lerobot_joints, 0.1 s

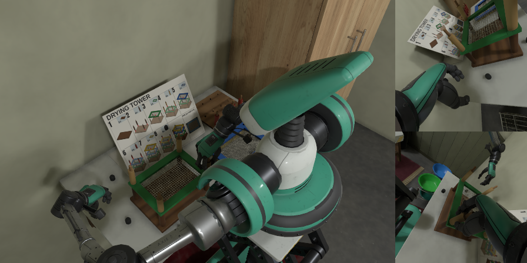R joints 68 49 -82 135 68 -54 2, 286 15 168, 1 5 -100, 14 99 5, 15, tips 15 30 124, 24 59 125, 6 61 125, -10 43 56, -22 41 51. L joints 49 83 -62 91 125 -56 -76, 438 390 121, 4 -4 -100, -43 90 -5, 47, tips 14 -16 124, 23 -78 125, 6 -78 125, -10 -40 66, -22 -39 59. Torso joints 311. Base. Camera -228 598 1139, 49 -50 -71, -70 -71 2
{"right_j1.pos": 67.6, "right_j2.pos": 49.2, "right_j3.pos": -81.9, "right_j4.pos": 134.9, "right_j5.pos": 68.1, "right_j6.pos": -53.6, "right_j7.pos": 2.3, "right_grip.pos": 16, "right_thumb_x.pos": 15.0, "right_thumb_y.pos": 30.3, "right_thumb_z.pos": 124.1, "right_index_x.pos": 24.1, "right_index_y.pos": 59.5, "right_index_z.pos": 125.4, "right_middle_x.pos": 5.8, "right_middle_y.pos": 61.2, "right_middle_z.pos": 125.3, "right_ring_x.pos": -10.1, "right_ring_y.pos": 43.2, "right_ring_z.pos": 55.8, "right_little_x.pos": -21.7, "right_little_y.pos": 41.4, "right_little_z.pos": 50.7, "left_j1.pos": 49.5, "left_j2.pos": 82.9, "left_j3.pos": -62.4, "left_j4.pos": 90.6, "left_j5.pos": 124.6, "left_j6.pos": -55.9, "left_j7.pos": -75.5, "left_grip.pos": 49, "left_thumb_x.pos": 14.5, "left_thumb_y.pos": -15.7, "left_thumb_z.pos": 124.0, "left_index_x.pos": 23.4, "left_index_y.pos": -78.0, "left_index_z.pos": 125.3, "left_middle_x.pos": 6.5, "left_middle_y.pos": -78.3, "left_middle_z.pos": 125.1, "left_ring_x.pos": -10.0, "left_ring_y.pos": -40.2, "left_ring_z.pos": 66.1, "left_little_x.pos": -21.6, "left_little_y.pos": -39.3, "left_little_z.pos": 59.5, "t1.pos": 311.0, "forward.pos": 0.0, "left.pos": 0.0, "turn_left.pos": 0.0}

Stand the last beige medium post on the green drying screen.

{"right_j1.pos": 67.7, "right_j2.pos": 49.1, "right_j3.pos": -81.8, "right_j4.pos": 134.8, "right_j5.pos": 68.2, "right_j6.pos": -53.7, "right_j7.pos": 2.3, "right_grip.pos": 17, "right_thumb_x.pos": 15.0, "right_thumb_y.pos": 30.0, "right_thumb_z.pos": 123.9, "right_index_x.pos": 24.2, "right_index_y.pos": 61.0, "right_index_z.pos": 125.5, "right_middle_x.pos": 5.8, "right_middle_y.pos": 62.8, "right_middle_z.pos": 125.3, "right_ring_x.pos": -10.2, "right_ring_y.pos": 43.5, "right_ring_z.pos": 55.6, "right_little_x.pos": -21.2, "right_little_y.pos": 41.2, "right_little_z.pos": 50.9, "left_j1.pos": 49.5, "left_j2.pos": 82.9, "left_j3.pos": -62.4, "left_j4.pos": 90.6, "left_j5.pos": 124.6, "left_j6.pos": -55.9, "left_j7.pos": -75.5, "left_grip.pos": 50, "left_thumb_x.pos": 14.6, "left_thumb_y.pos": -15.5, "left_thumb_z.pos": 124.0, "left_index_x.pos": 23.5, "left_index_y.pos": -78.2, "left_index_z.pos": 125.3, "left_middle_x.pos": 6.4, "left_middle_y.pos": -78.7, "left_middle_z.pos": 125.0, "left_ring_x.pos": -10.0, "left_ring_y.pos": -40.4, "left_ring_z.pos": 65.8, "left_little_x.pos": -21.3, "left_little_y.pos": -39.2, "left_little_z.pos": 59.0, "t1.pos": 311.0, "forward.pos": 0.1, "left.pos": -0.1, "turn_left.pos": 0.0}
